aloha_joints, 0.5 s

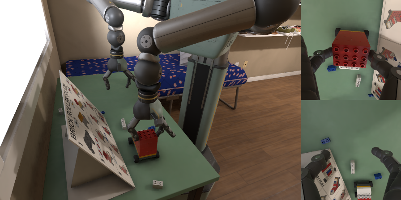R joints 108 54 -119 133 -73 -2 20, 384 -251 136, 1 -1 -100, -83 55 -1, 76, tips 0 -48 145, 23 103 129, 0 46 146, -23 102 129. L joints 101 14 -117 86 -68 14 -53, 553 74 116, -3 2 -100, 82 -56 -3, 57, tips 0 38 144, 23 -87 142, 0 -37 146, -23 -77 145. Torso joints 682. Base. Camera 927 355 530, -70 -51 -50, -62 79 5
[1.766, 0.243, -2.043, 1.501, -1.183, 0.236, -0.918, 0.45, 0.000, 0.038, 0.144, 0.023, -0.087, 0.142, 0.000, -0.037, 0.146, -0.023, -0.077, 0.145, 1.883, 0.947, -2.070, 2.323, -1.276, -0.041, 0.342, 0.60, 0.000, -0.048, 0.145, 0.023, 0.103, 0.129, 0.000, 0.046, 0.146, -0.023, 0.102, 0.129, 0.682, 0.000, 0.000, 0.000]

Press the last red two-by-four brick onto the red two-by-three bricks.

[1.764, 0.240, -2.043, 1.499, -1.181, 0.235, -0.916, 0.33, 0.000, 0.022, 0.142, 0.023, -0.088, 0.141, 0.000, -0.011, 0.140, -0.023, -0.077, 0.145, 1.883, 0.946, -2.070, 2.322, -1.276, -0.041, 0.341, 0.60, 0.000, -0.048, 0.145, 0.023, 0.102, 0.129, 0.000, 0.046, 0.146, -0.023, 0.102, 0.129, 0.682, 0.000, 0.000, 0.000]
